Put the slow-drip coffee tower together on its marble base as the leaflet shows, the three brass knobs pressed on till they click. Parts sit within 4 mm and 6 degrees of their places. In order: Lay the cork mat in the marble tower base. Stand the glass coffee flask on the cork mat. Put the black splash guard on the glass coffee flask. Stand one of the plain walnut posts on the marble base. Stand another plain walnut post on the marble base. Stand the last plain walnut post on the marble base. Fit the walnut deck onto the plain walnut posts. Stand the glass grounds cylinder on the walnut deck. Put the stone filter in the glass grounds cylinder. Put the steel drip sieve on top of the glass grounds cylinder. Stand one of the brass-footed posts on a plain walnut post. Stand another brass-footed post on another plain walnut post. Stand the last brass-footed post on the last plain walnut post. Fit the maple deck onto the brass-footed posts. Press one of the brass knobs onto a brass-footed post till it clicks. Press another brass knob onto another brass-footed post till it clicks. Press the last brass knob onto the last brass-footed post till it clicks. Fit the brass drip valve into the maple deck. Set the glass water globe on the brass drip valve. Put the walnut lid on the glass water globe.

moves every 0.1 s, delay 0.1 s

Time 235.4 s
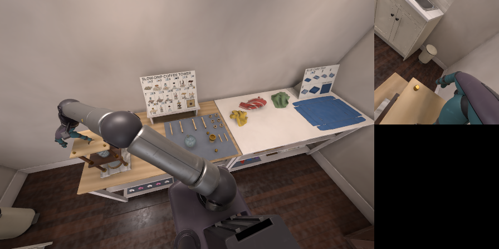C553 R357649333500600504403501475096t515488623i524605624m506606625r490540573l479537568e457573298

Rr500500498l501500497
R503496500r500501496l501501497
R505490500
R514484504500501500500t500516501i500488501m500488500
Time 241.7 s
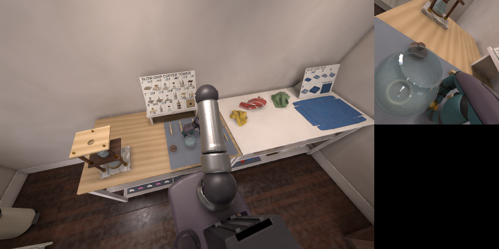C553 R503726386500600500400500499016t515531625i524561626m506563625r490540565l479539559e522595353

Rt502517495i499491497m500494497r500500497
Rm499493497r500500497l501500497
Rr500500497
Rt502517494i498491497r500500497l500500498
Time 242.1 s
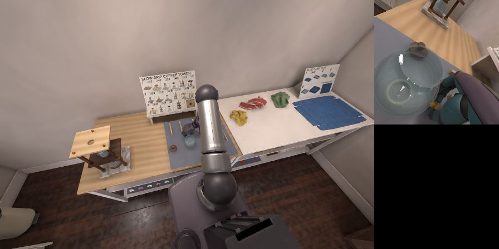C553 R503726386500600500400500499015t515532625i525561626m506563625r490540561l479539555e522595353

Rr500500497l500500498
Rt502517494m500492497l500500498
Rt502518494r500501498l500501498
R500496499i498490497
R500490499r499501499l500501499
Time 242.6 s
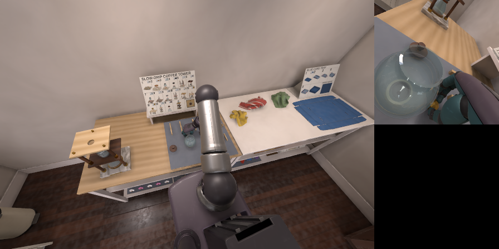C553 R503726386500600500400500499015t515532624i524561626m506563625r491540558l479540552e522595353

R500478499t502519493m500491496r499501499l500501499
R500464500i498489496e500471489
R498450499
R495440498t502520493r500501499l500501499
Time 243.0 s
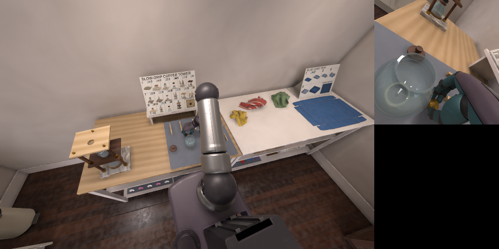C553 R503718386500600501400500500014t515532624i525561626m506563625r490541557l478541552e521586350

R489435495i497489496m500490496
R481434493500499500500t502521493r500502499
R472437491
R465440489500498500500
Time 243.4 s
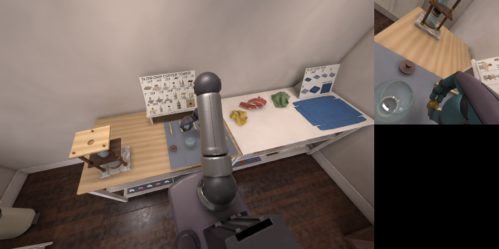C553 R498694384500600501400500499015t515532624i524561626m506562625r490543556l478542551e516569340

R459444488
R454448486499498500500e483468467
R450453485499498500500
R447457485500497501500
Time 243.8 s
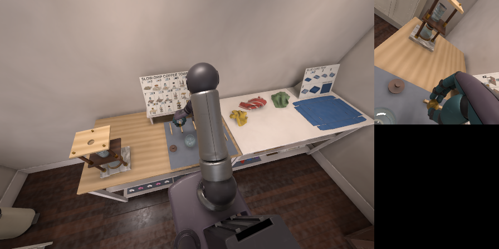C553 R483677381500600500400500497015t515532624i524561626m506562625r490543556l478542551e509558329

R444461484500497501500
R442464483500497501500
R441466483
R440469483500497500500
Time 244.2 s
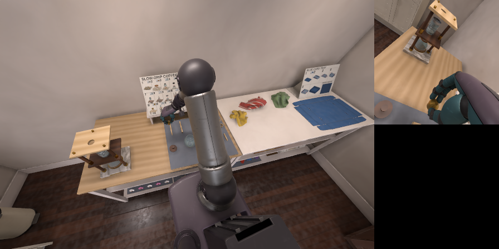C553 R466666377500600501400500494015t515532624i524561626m506562625r490543556l478542551e503552319

R439471482
R437473482500497501500
R437475482500497501500
R437477482500497501500e481502489
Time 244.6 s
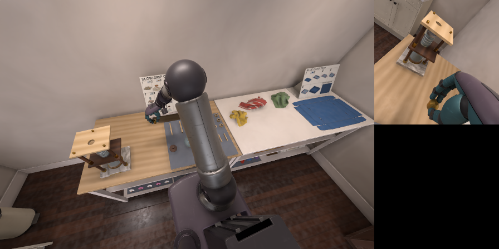C553 R442656372500600500400500490015t515532624i524561626m506562625r490543556l478542551e496550313

R436479481500497501500e480504490
R436481481500497501500e478507492
R435482481500497501500e474509492
R435484481500497501500e472512493
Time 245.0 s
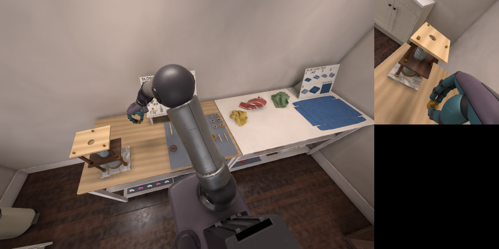C553 R420649366499600500401499487014t515532624i524561626m506562625r490543556l478542551e488552310

R435485481501497501500e471515494
R435486481e469518495
R435487481500497501500e467521496
R435488481500497501500e465525497
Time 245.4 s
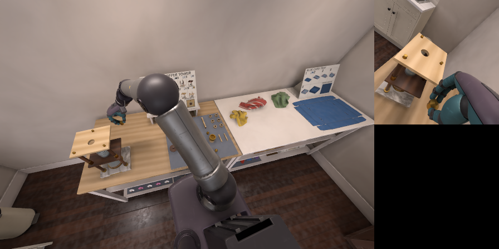C553 R397644361499600500401499484014t515532624i524561626m506562625r490543556l478542551e478557309

R435491481500497500500e464530498
R436493482501497500500e464535499
R441495482
R451498485500498501500
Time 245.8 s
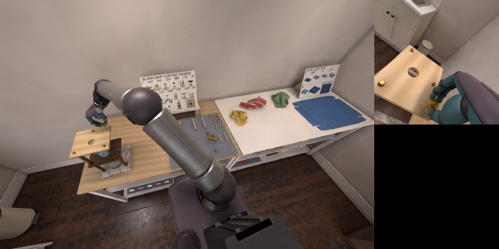C553 R375642356500600500402500480014t515532624i524561626m506562625r490543556l478542551e467568308

R465501489
R480505493500499501500
R491505496
hold
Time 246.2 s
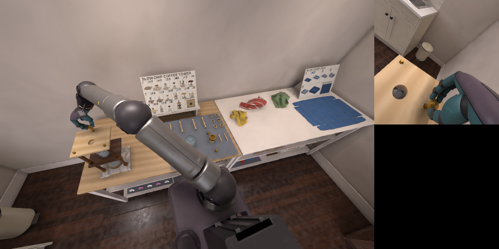C553 R366643354499600500402499479014t515532624i524561626m506562625r490543556l478542551e461576309

R500500499
hold
hold
hold
hold
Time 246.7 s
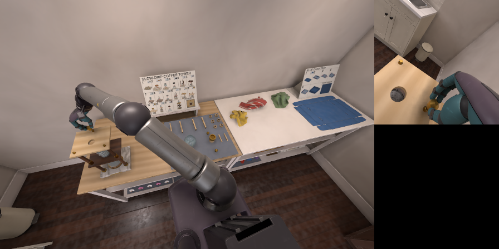C553 R365644354499600500402499479014t515532624i524561626m506562625r490543556l478542551e461576309

hold
R503499499
hold
R503498500
hold
R502498500
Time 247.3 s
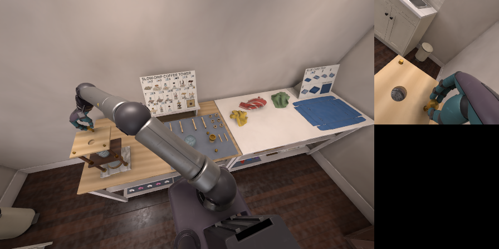C553 R365644354499600500402499479014t515532624i524561626m506562625r490543556l478542551e461576309

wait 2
R502500499
R503500499499500501500
R503502500498500501500
R503502500498500501500
